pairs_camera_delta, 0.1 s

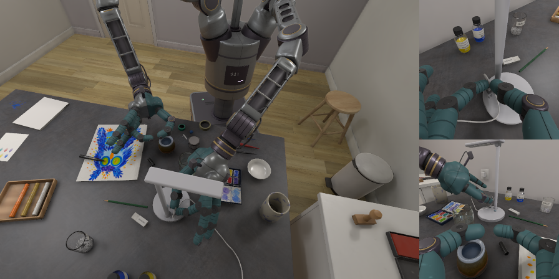R -220 -3 802, 37 82 -44, -92 26 -28, 17, tips 0 -24 208, 37 161 210, 0 21 210, -37 164 207. L -105 231 680, -60 79 10, -68 -57 47, 0, tips 0 16 233, 37 -132 228, 0 -13 235, -37 -131 229. Camera 756, 6 -62 -78

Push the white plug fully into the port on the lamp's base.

R: position x=+0 y=+0 z=+0 grip=-1 thumb thumb_x=+0 thumb_y=+0 thumb_z=+0 index index_x=+0 index_y=+5 index_z=-4 middle middle_x=+0 middle_y=-1 middle_z=+0 ring ring_x=+0 ring_y=+0 ring_z=+0 | L: position x=-1 y=+2 z=+2 rotation rx=+0.1 ry=+0.0 rz=+0.0 grip=-1 thumb thumb_x=+0 thumb_y=-6 thumb_z=-2 index index_x=+0 index_y=-1 index_z=+0 middle middle_x=+0 middle_y=+9 middle_z=-3 ring ring_x=+0 ring_y=+0 ring_z=+0
